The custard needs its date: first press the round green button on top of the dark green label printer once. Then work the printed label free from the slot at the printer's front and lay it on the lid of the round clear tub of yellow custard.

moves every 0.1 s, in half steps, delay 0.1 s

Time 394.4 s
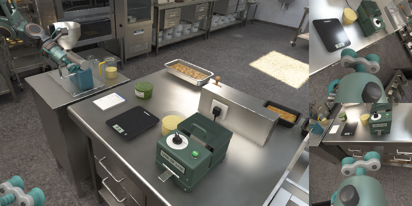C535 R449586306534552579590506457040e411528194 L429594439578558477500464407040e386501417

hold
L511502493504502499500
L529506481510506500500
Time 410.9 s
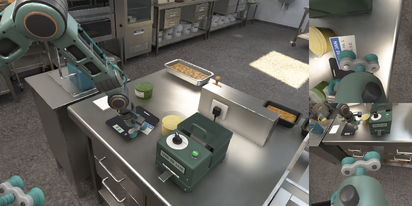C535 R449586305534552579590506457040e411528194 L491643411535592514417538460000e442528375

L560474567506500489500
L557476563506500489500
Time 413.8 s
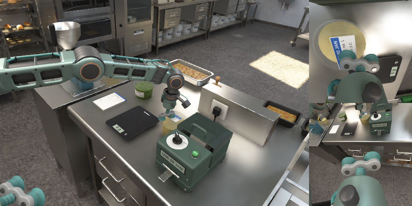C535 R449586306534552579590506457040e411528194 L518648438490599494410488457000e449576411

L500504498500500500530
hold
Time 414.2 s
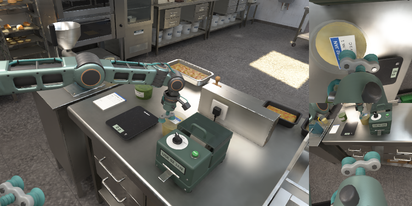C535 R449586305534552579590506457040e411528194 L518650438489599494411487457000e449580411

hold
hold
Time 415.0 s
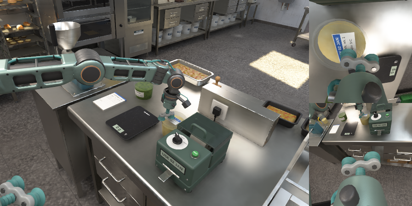C535 R449586306534552579590506457040e411528194 L518646438490599495410488457040e449574411

L475454491510498471500
L474460492511498469500
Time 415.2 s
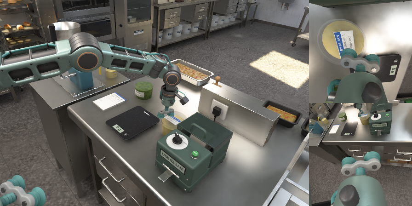C535 R449586306534552579590506457040e411528194 L517641437498600498410497457040e449560407

L476464493513500468500e488412427
L478468493514500470500
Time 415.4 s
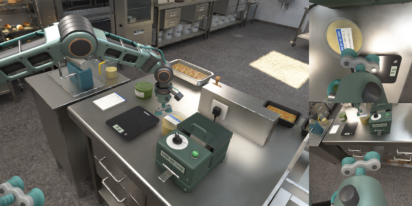C535 R449586305534551579590506457040e411528194 L514637435510599503410510457040e448547400

L477468491512498471500
L477468489511500469500
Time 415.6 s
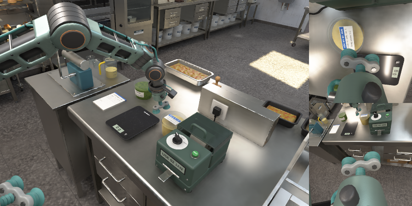C535 R449586306534552579590506457040e411528194 L512633435521597508412523458040e446539392

L479470490512500471500
L482472492511500475500
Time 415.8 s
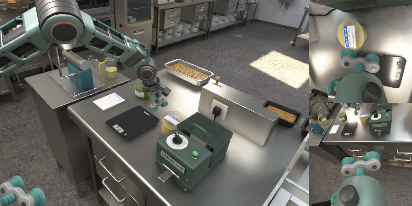C535 R449586306534552579590507457040e412528194 L509629433533594513416535459040e444533386

L486480493508500482500
L491488496505500487500
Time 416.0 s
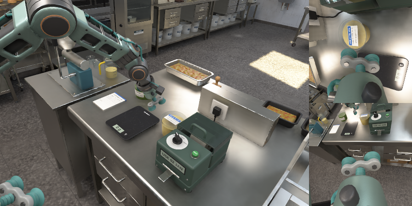C535 R449586305534552579590506457040e411528194 L507626432542589517420545461040e442529382

L496494499505500493500
hold
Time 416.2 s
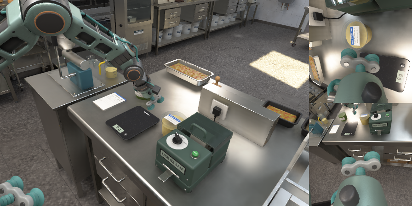C535 R449586305534552579590506457040e411528194 L506625432547586519422550462040e441527380

hold
hold
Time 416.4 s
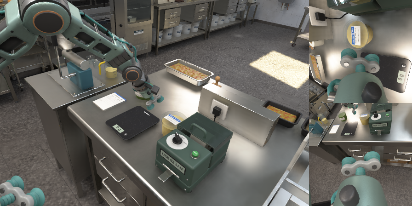C535 R449586305534552579590506457040e411528194 L506624432547586520423551463040e441526379

hold
hold
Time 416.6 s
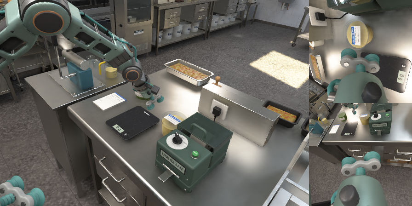C535 R449586305534552579590506457040e411528194 L506624432547586520423551463040e441526379

hold
hold
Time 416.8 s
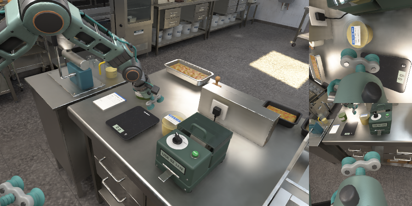C535 R449586305534552579590506457040e411528194 L506624432547586520423551463040e441526379

hold
hold
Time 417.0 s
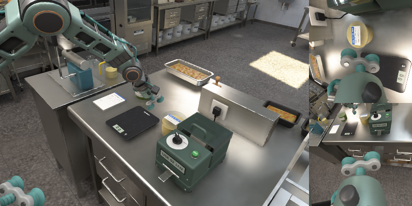C535 R449586305534552579590506457040e411528194 L506624432547586520423551463040e441526379

hold
L500500500
done
